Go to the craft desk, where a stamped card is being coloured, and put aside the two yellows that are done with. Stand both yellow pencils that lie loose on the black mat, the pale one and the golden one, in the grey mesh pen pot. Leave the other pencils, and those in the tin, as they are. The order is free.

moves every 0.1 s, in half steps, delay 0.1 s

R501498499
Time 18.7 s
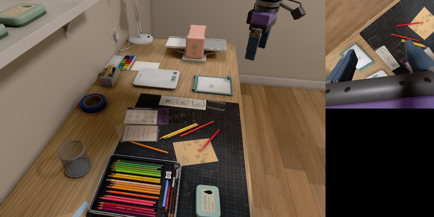C539 R574584422500600501441501419094e602483386

R494504494500496500500
R483512492500492500491
R466526487500484500500
R446542481500474500487
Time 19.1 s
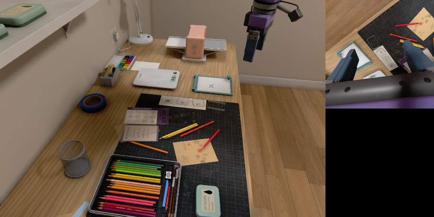C539 R570588421500600501447501415085e598485387

R430554477500466500500
R423558479501464501492
R423560479501462501500
R422560478501462501493
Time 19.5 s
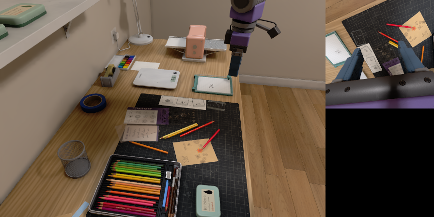C539 R552603416501600500474500403065e584496387

R420558479501462501500
R423560476501464501492
R422560478500464503500
R422560478500462503493
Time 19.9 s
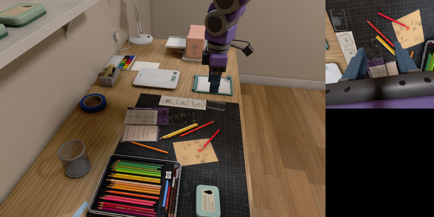C539 R537614412501600500498500400054e568509385

R422560478501462501500
R422560480501462501493
R423562479500462503500
R425564480501464504500
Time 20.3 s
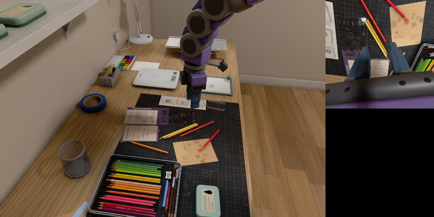C539 R520628407501600499526499403040e554524381

R432566482503468503500
R442568486501472501500
R459562488500478503500
R473542493500488503497
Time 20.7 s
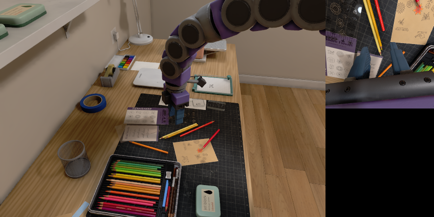C539 R507643404501600500545499411040e544541378

R489522497500494503500
hold
hold
hold
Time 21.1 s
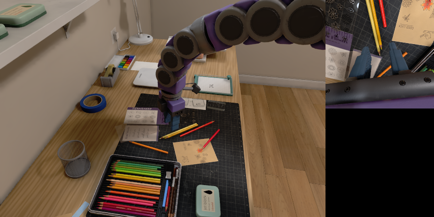C539 R506646403500600500548500412037e543544378

hold
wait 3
R504494501
hold
hold
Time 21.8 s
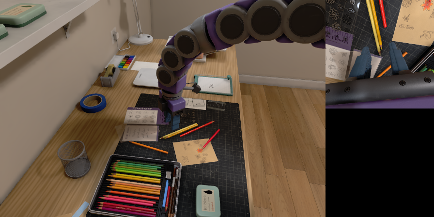C539 R506646404500600500548500412037e543544378

hold
R501510501500500500491
R500526503
R500546503500498500500
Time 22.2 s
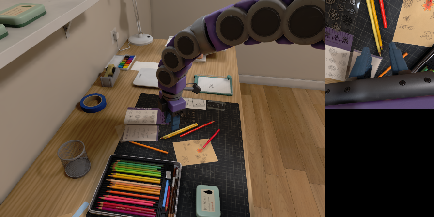C539 R505649404500600500548500412029e542547378

R503556503
R504552501
R501534501501500501500
R501518499
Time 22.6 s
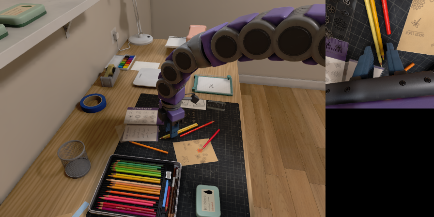C539 R505660404500600500548500412028e542557379

R503510500
hold
hold
hold
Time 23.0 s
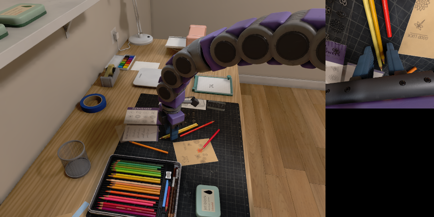C539 R505661404500600500548500412028e542558379

R501496499500500500494
hold
R503498500500500500494
R501498501
R501496501500500500496
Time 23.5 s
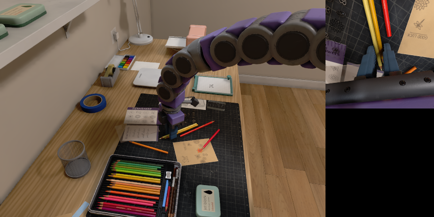C539 R505661404500600500548500412017e541558378

hold
R503496500500500500495
R503492500
R499478499500502503495
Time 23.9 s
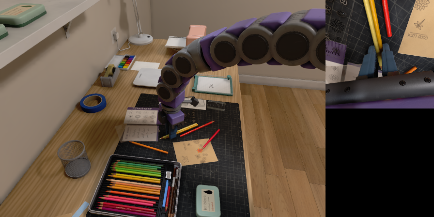C539 R505661404500600500548500412014e541558378

R493456496503504506500
R483440495504508510500
R474432492507516515500
R469434489509520520500
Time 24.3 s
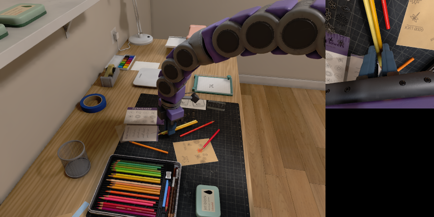C539 R502650403493600504542507410014e542546376

R462436488510522524500
R454440484509522525500
R449442481508520527500
R443442481508520527500
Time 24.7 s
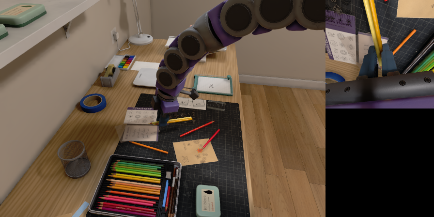C539 R492637400476596513525519405014e543534370

R440444479506518528500
R436444474503518531500
R430444475502516532500
R427450472501514531500
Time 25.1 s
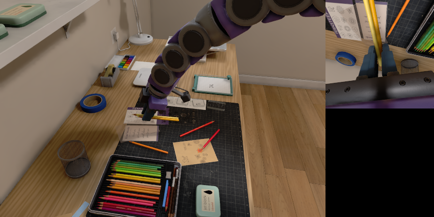C539 R477626395458588521507526404014e542528363

R427454469498514531500
R426454468498512531500
R426456468498510531500
R433462472498508528500
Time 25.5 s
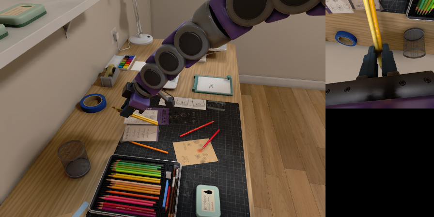C539 R463618388444579524494525403014e539527356

R453474480498506523500
R474484489497504514500
R491492495
hold
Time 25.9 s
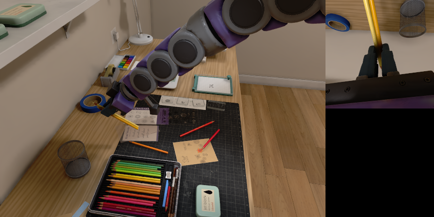C539 R453613384434571525487521403014e537529353

R504496501
hold
hold
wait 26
R487490496500502506500
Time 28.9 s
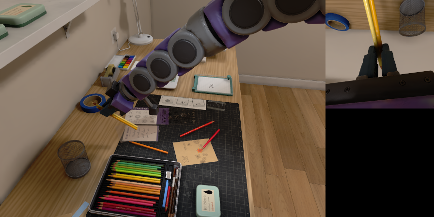C539 R453613385434571525487521403014e538529353

R469484489499504513500
R444476477498504523500
R426468468495504531500
R419466463494504535500
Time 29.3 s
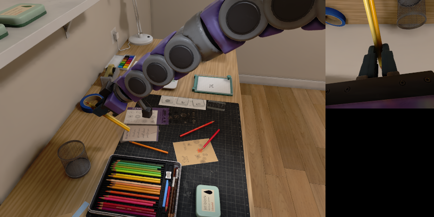C539 R444610382427564525482518403014e534533350

R418472458491504536500
R419476461492504537500
R423482465492502534500
R439500472494500530500
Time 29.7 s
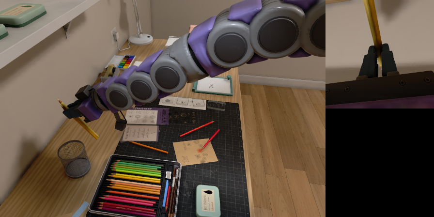C539 R424605373413543524476506403014e528545345

R459522480495500523500
R483550489497500514500
R500570494
R510580498500500503500
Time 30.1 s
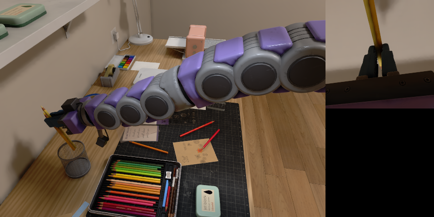C539 R418613370409535523476501403014e526562343

R511576500
R513566498
R508546500
R508526500
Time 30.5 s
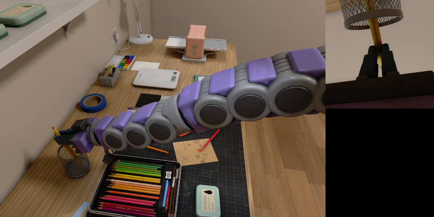C539 R419630369409534523475500403014e527576344

R506514500
R503502500
R503498500
hold
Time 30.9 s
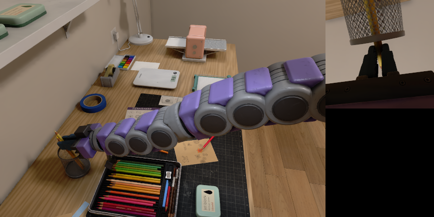C539 R420632369409534523475500403014e527578344

hold
R503496500
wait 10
R503496500500500500523
hold
hold
hold
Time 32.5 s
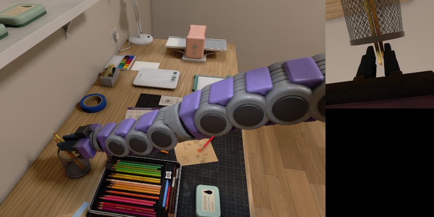C539 R420632369409534523475501403033e527578343

hold
hold
R508492500
R517486497
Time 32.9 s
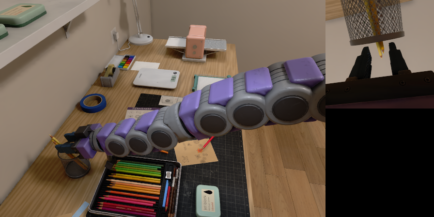C539 R420632369409534523475501403037e527577343

R532476492
R548468488
R558458486
R566456483
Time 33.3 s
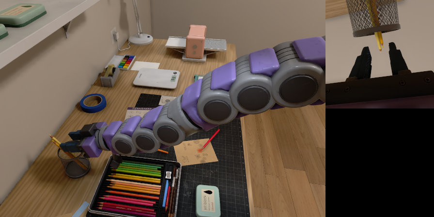C539 R430626366409534523476501403037e529563343

R568456485
R555462489
R537476494
R517488497
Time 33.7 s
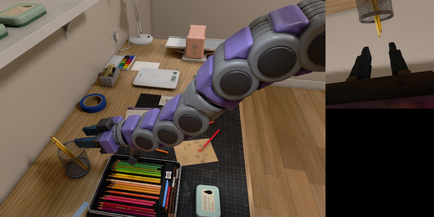C539 R440619364409534523476501403037e533550341

hold
hold
hold
hold
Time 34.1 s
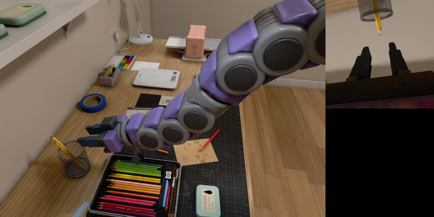C539 R442619364409534523476501403037e534549340

hold
hold
hold
hold
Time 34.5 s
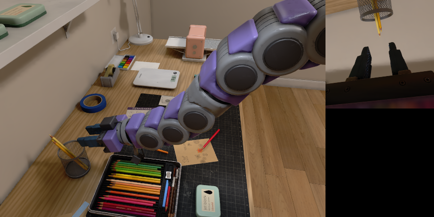C539 R442619364409534523476501403037e534549340

hold
hold
hold
hold
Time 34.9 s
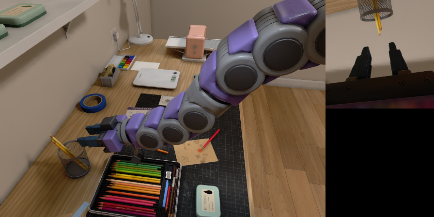C539 R442619364409534523476501403037e534549340

done
